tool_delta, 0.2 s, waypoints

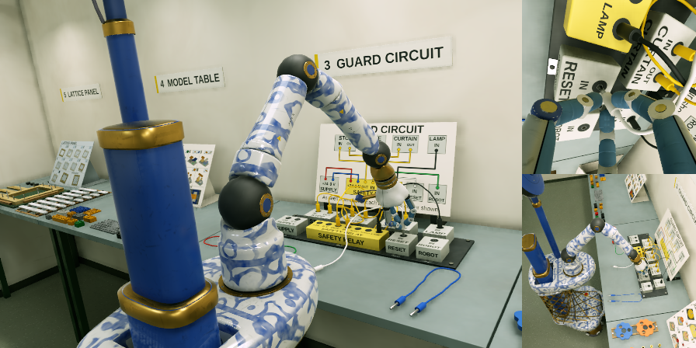R 363 488 1212, 32 91 27, 69 -41 59, 13, tips 0 -17 146, 13 4 146, -12 4 146. Base. Camera 1322, -3 24 97, 99 12 0

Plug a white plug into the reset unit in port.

R500500500500500500487t500500500i497500498m503499499 B500500500
